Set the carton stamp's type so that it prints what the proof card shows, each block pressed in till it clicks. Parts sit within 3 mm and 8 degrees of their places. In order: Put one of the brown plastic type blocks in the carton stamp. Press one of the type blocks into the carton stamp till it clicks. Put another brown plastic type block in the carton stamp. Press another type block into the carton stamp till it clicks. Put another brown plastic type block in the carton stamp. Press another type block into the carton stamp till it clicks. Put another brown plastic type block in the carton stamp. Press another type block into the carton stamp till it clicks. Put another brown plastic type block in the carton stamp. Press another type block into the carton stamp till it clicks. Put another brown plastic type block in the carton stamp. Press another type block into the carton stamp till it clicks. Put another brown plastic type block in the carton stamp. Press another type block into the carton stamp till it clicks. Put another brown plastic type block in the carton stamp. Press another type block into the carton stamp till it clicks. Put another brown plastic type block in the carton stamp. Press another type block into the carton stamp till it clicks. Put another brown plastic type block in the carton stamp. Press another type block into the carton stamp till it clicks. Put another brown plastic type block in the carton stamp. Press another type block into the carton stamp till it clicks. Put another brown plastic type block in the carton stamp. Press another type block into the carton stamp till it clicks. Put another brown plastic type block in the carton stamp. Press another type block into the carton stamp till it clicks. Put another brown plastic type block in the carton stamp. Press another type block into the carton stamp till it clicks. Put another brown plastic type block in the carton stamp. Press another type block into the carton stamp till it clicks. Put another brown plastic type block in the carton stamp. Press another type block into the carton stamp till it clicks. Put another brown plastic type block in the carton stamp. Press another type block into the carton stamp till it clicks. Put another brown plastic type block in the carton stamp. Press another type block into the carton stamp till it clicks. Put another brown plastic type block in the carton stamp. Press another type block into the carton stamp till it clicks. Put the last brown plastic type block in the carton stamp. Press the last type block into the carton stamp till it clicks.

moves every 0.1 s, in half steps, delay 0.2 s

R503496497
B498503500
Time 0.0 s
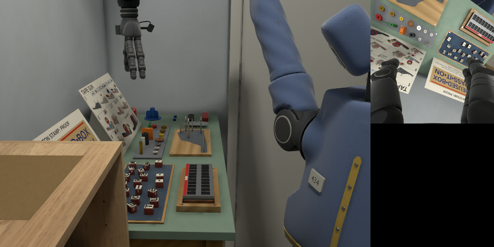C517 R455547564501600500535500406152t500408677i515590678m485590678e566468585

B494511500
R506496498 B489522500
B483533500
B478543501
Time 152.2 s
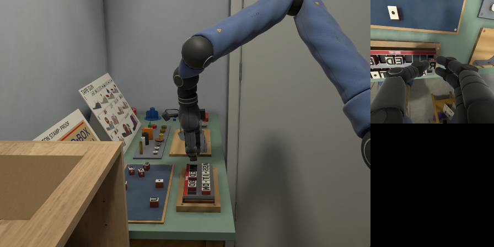C517 R508609524508598519502480598013t500482676i515517677m485518677e594487556

R503516500
R503518500
R503516500
R502508499
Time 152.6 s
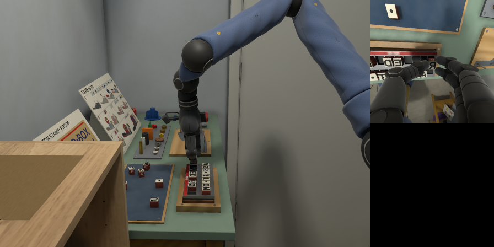C517 R508613524508598519502481598013t500482676i515517677m485518677e593489557

R499502496
R499500493
hold
R502500499
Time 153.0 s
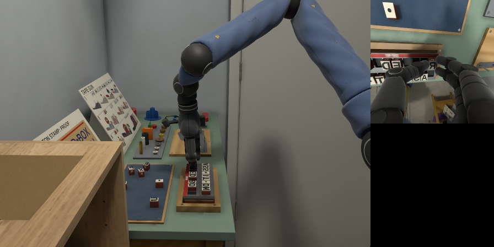C517 R508615524508598519502480598013t500482676i515517677m485518677e591489557

hold
hold
hold
Rt500503499i500497499m500497499
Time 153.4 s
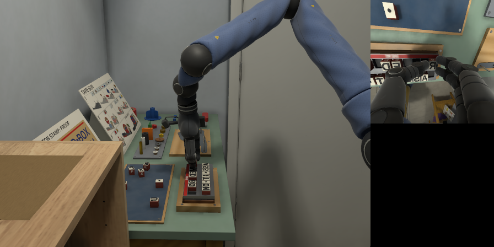C517 R508615524508598519502480598013t500482676i515518677m485518677e591490557

Rt500499500i500499500m500499500
Rt500498500i500501500m500501500
Ri500502500m500502500
R504490499
R504478502500500503500
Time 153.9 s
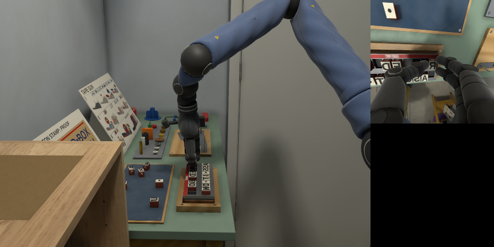C517 R508615524508598519502480598016t500480676i515519678m485519678e591490557

R505470509498500507500
R507472520499500508500t500499500
R509484529499500508500t500498500i500501500
R506496526m500501500
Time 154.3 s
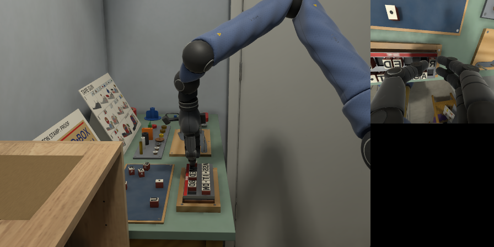C517 R508611525505598519503481598017t500480676i515520678m485520678e597489560

R504506517501500504500t500499501
R503512503t500499501
R503512497
R502512496
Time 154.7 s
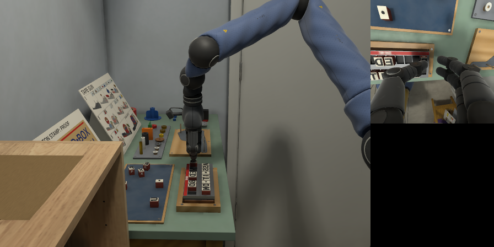C517 R509612530501598518503482598020t500479676i515521678m485521678e600491563

R503512497
Rt500494502
R503508500t500493503
Rt500492503
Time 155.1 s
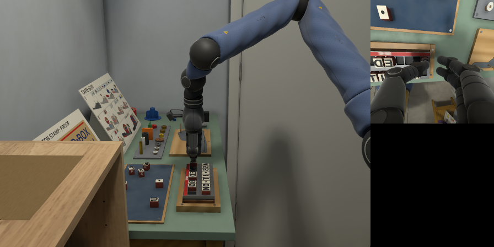C517 R509612529501598518503482598016t500482675i515521678m485521678e600492564

hold
R503500500502498499500t500488504i500503501m500503501
R501486502500496500500t500487504
R484476500498492501500t500486503
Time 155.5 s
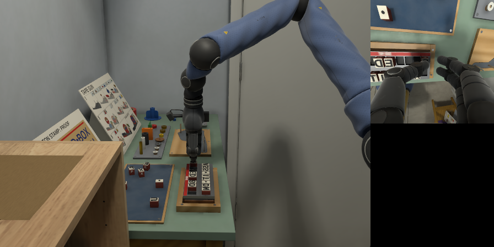C517 R509612529501598518503482598017t500481675i515521678m485521678e600492564

R456472498497490500500t500491502i500501500m500501500
R431476496497488500500t500502499
R417488495496488501500t500506499
R411494497496488501500t500507499
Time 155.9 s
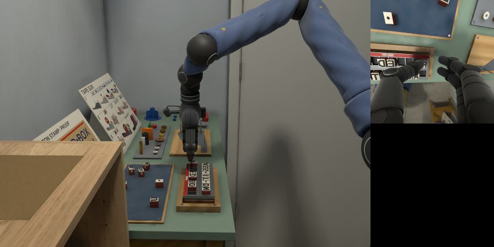C517 R502608529500599516497484599033t500467678i515523678m485523678e596490560

R411496497496488501500t500504499
R411496497496488501500
R411496497496488501500
R409500498494488502500
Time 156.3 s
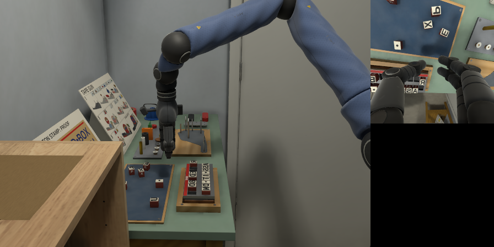C517 R485608529500599513489487599027t500474677i515523678m485523678e586490555

R411506497494488502500
R422516498494488502500
R441528498496488501500
R463530500497488503500
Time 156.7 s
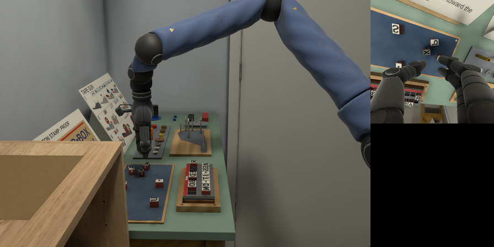C517 R463609528500600508479492598026t500475677i515523678m485523678e569492544

R484524500497490503500
R499514498
R503506497498498501500
R503502497
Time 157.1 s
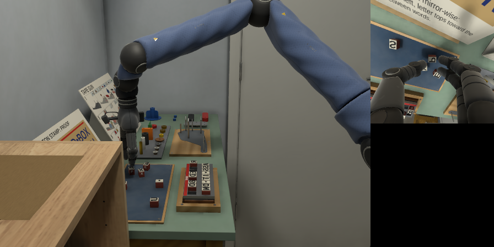C517 R456616528499600506472494596026t500475677i515523678m485523678e564496544

R502500499
hold
hold
hold
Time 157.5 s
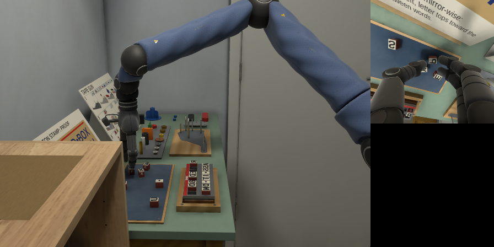C517 R456617528499600505472495596026t500475677i515523678m485523678e564496544

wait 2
R504510499
R504524499
R503528500500498500500e486524514
R503520500
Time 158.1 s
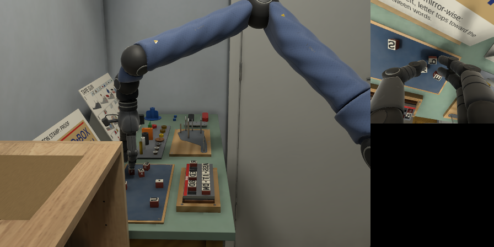C517 R456618528499600505472495596026t500475677i515523678m485523678e564497544

R503510500
R502502499
hold
Rt500504500i500495500m500495500
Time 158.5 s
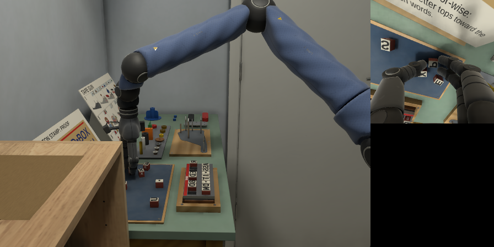C517 R456623528499600505471495595026t500475677i515523678m485523678e562499546

Rt500505500i500494500
Rt500505500i500494500m500494500
Rt500501499i500499499m500499499
Rt500504498i500497498m500497498
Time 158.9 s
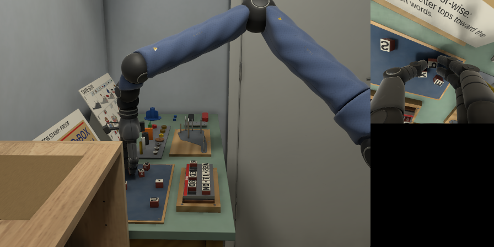C517 R456623528499600505471495595020t500478677i515520679m485520678e562499546

Rt500507497i500495498m500495498
Rt500508497i500495498
Ri500495498
Rm500495498
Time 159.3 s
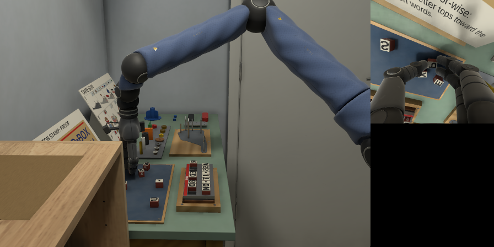C517 R456623528499600505471495595018t500479676i515519678m485519678e562499546

hold
hold
R504484499
R504470499501504502500
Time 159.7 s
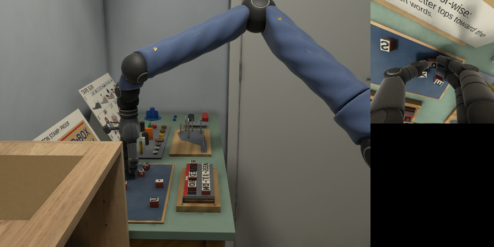C517 R456623528499600505471495595017t500479676i515519678m485519678e562499546

R503460497501518502500
R503458497500536500500
R507462499500556500500
R514464498501572502500
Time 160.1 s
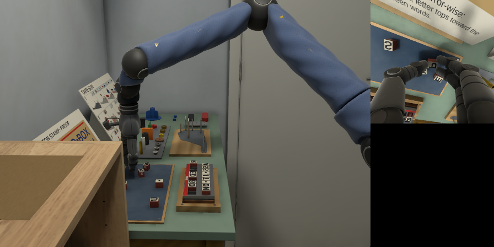C517 R456617528498600506480494598017t500479676i515519678m485519678e564497545

R521466497501578502500e500514516
R527470498503578500500e500516516
R533478498503578500500e504506507
R536482496503578500500e507490496
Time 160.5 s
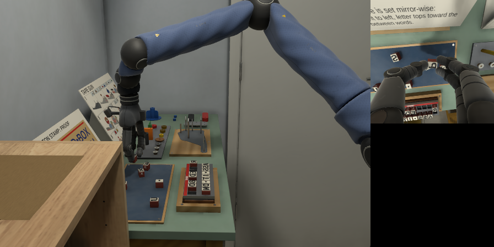C517 R459611528501600507532494595017t500479676i515519678m485519678e566499549

R537484494502578499500e509484492
R537488497502578499500e509486492
R538492499502578499500e508498506
R540494498502578499500e511494504
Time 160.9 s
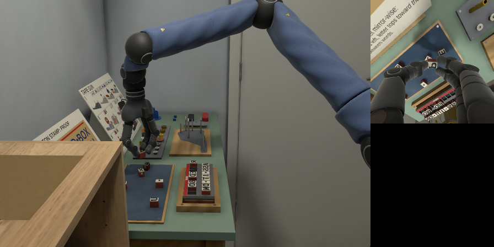C517 R467608528505600507579492561017t500479676i515519678m485519678e570495548

R541496499502580499500e512498508
R540496498502580496500e515492503
R538496499500578497500e514502514
R540496498500578497500e518502519
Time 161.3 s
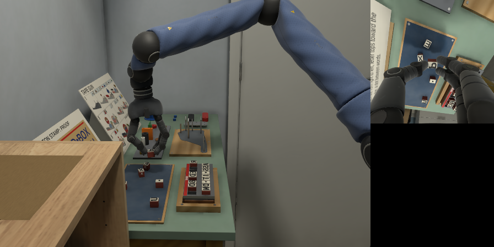C517 R475607527509600504599491508017t500479676i515519678m485519678e574494550

R541498499500578497500e522506523
R540496498500578497500e525502520
R540498498500580497500e529508528
R540496498499580496500e531518539
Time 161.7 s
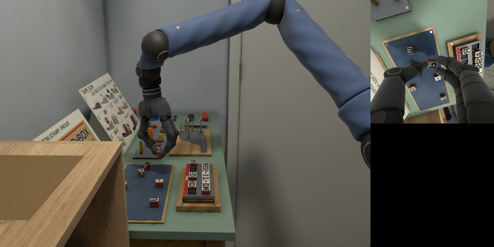C517 R483607527511599499587490452017t500479676i515519678m485519678e581493555

R540498498497578497500e537514537
R541498499497578497500e540522544
R541496499499578498500e547518539
R541496499497580497500e548522541
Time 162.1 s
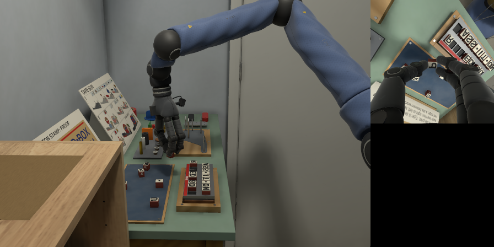C517 R491607527510599492545488412017t500479676i515519678m485519678e590496564

R541496496497580497500e547538552
R541498496497578497500e548548559
R540498498499578498500e553526541
R543496498499578498500e558524537
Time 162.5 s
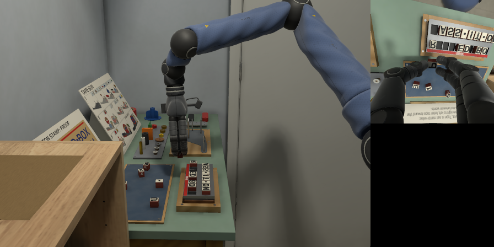C517 R499607526505599486489487402017t500479676i515519678m485519678e602503574

R543494495497578500500e555540546
R541498496496578498500e553552550
R540498498496578498500e549548542
R540498498497578500500e555518521
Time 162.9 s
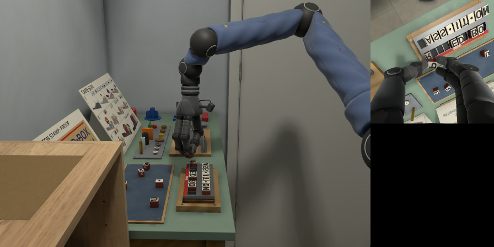C517 R508607526496599484436485424017t500479676i515519678m485519678e615510583

R541498496497580500500e558492506
R543500495497576500500e551498507
R533504496498562501500
R523508499498546501500
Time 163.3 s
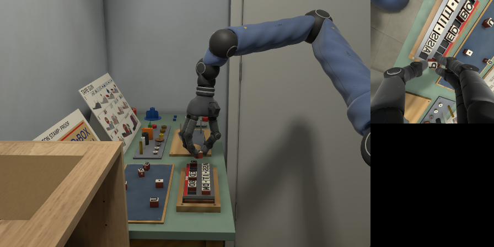C517 R516607526488598487405484472017t500479676i515519678m485519678e627511586

R513506500499528498500
R506502498499514498500
hold
hold
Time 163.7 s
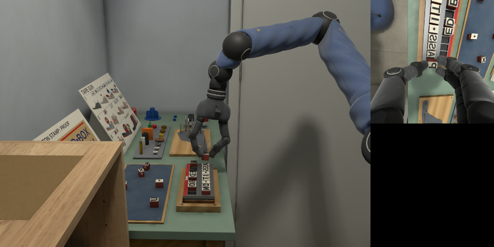C517 R519609526484598490401484502017t500479676i515519678m485519678e629513588

R502496499501500502500
hold
hold
R504502499
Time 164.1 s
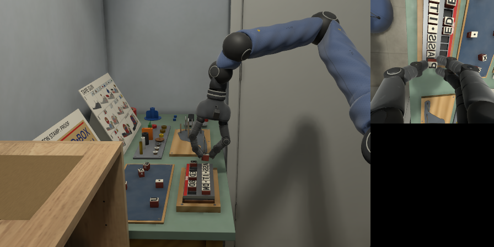C517 R519609525483598491401483503017t500479676i515519678m485519678e629513588

R504508499503502500500
R504516499
R503518497
R502516499
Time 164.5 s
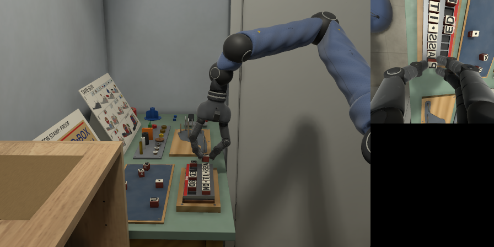C517 R520612525483598492401483504017t500479676i515519678m485519678e628514588

R503510500
R506504500
R507500502
hold
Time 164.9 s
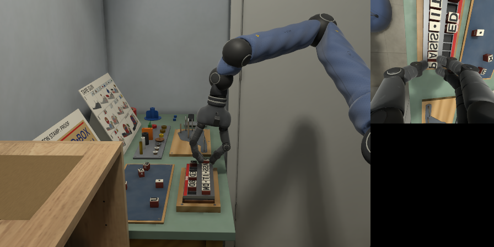C517 R520615526483598492401483504017t500479676i515519678m485519678e628515589

R503500500
hold
hold
hold
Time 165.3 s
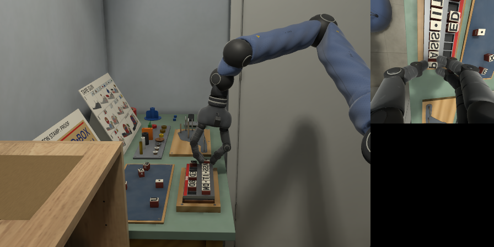C517 R520615526483598492401483504017t500479676i515519677m485519678e628516589

Rt500503499i500497499m500497499
Rt500499500i500499500m500499500
Rt500498500i500501500m500501500
Rt500498500i500502500m500502500
Ri500502500m500502500
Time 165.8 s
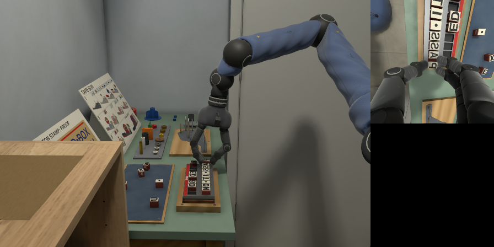C517 R520615526483598492401483504019t500478676i515519677m485520678e628516589

hold
R500490497501500502500i500501500
R500476497504500502500
R492470496508502501500m500501500
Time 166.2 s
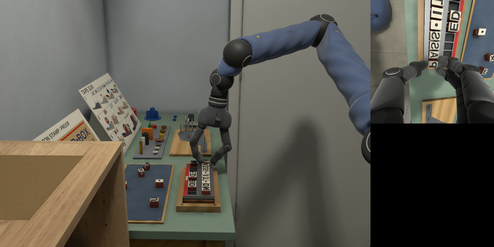C517 R520615526483598492401483504022t500477676i515522677m485522678e628515589

R478472495511502501500t500499500i500501500
R469484495510502502500m500501500
R472498495508502504500m500501500
R483506496t500499500
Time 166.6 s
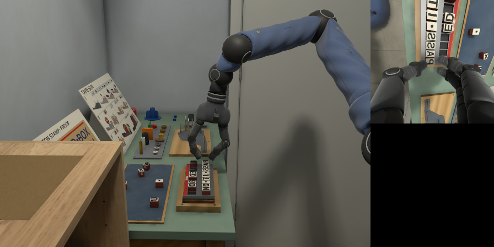C517 R517610526482598498402482504024t500476676i515522677m485523678e623510585

R496510498
R504510499501500502500i500501500
R507510499t500498501
R504512499t500497502
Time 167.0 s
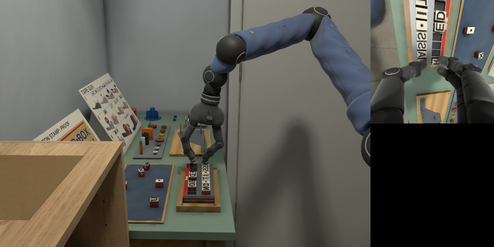C517 R513612525481598501402481504023t500477675i515523678m485523678e620510584

Rt500495503
Rt500494503
Rt500493503
Rt500492503
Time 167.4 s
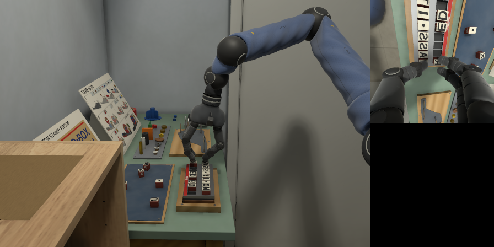C517 R514612525481598501402481504022t500479675i515524678m485523678e620510584

R502500499500498500500t500492504
R499486498t500491504e503492495
R485476492502498499500
R459472480500496497500
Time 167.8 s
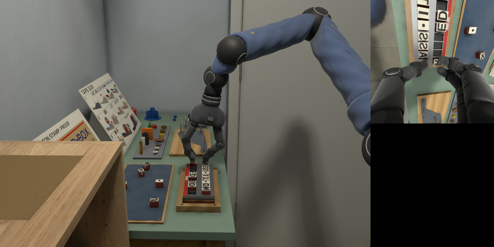C517 R514612525482598501402482503024t500477676i515524678m485523678e620508583

R437480469500496497500t500502499e428498483
R427490470500496497500t500504498e418504481
R426496468500496497500t500504498e420496471
R425496467499496498500e424486460
